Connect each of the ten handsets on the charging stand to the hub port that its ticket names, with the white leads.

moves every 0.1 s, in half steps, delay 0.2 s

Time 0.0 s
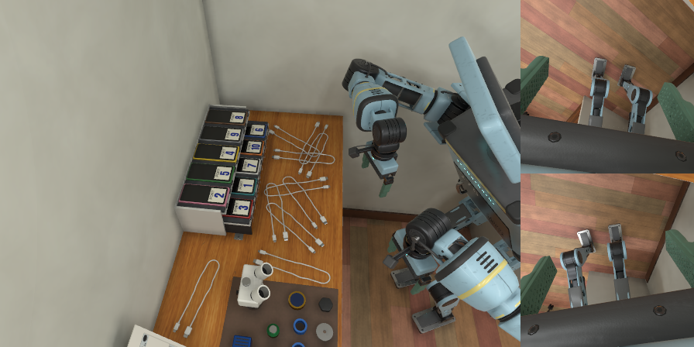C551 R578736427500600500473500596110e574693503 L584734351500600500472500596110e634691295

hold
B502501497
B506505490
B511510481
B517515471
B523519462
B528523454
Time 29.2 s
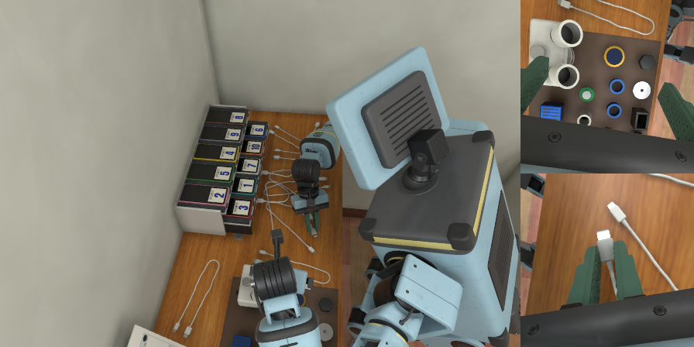C551 R530770406506587451401500489015e574731495 L505714340509591540597500476110e523707260

R458500550500564500500e531492529
R457500552500564500500
R457500552500564500500
R459500554500564500500
R459500554500564500500
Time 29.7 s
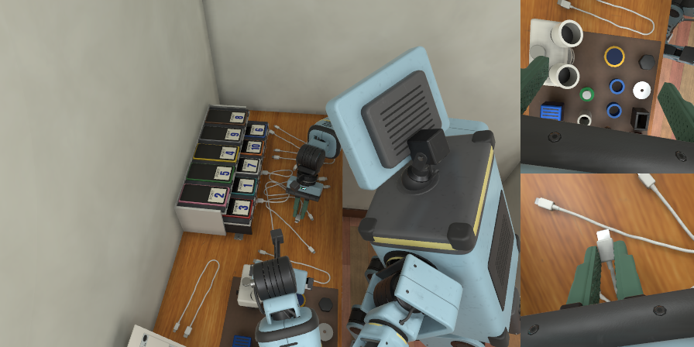C551 R518770420476587456412500547015e581729503 L505714340509591540597500476110e523707260

R459500554500564500500
R461500554500562500500
R461500556500564500500e498494500
R463502556500564502500
R465504554500564502500
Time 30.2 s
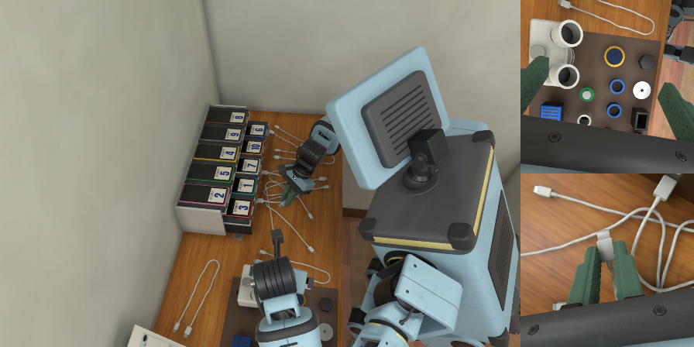C551 R508770435456587477454500589015e583729504 L505714340509591540597500476110e523707260

R470518547500564500500
R472528537500560500500
R469526525500542500500
R467516512500520500500e479502481
R478506505500506500500
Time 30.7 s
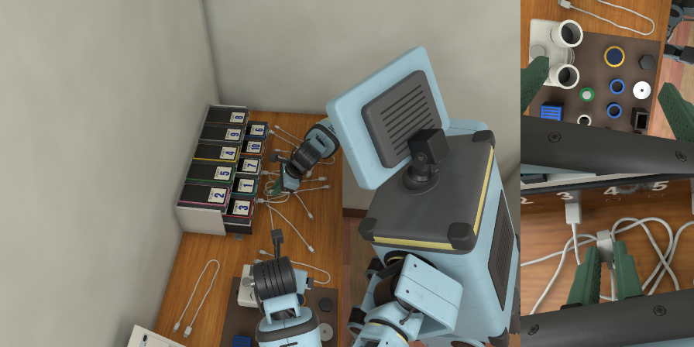C551 R499774447450586505510500600015e579732499 L505714340509591539597500476110e523707260

hold
R500500500
hold
hold
R494502502
R490502504
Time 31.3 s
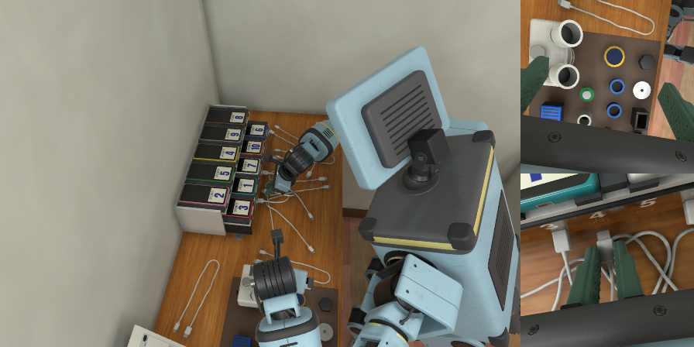C551 R495776449450586508515500599015e577732498 L505714340509591540597500476110e523707260

R488500501
R486498499
R482498501
R478500505
R474500505
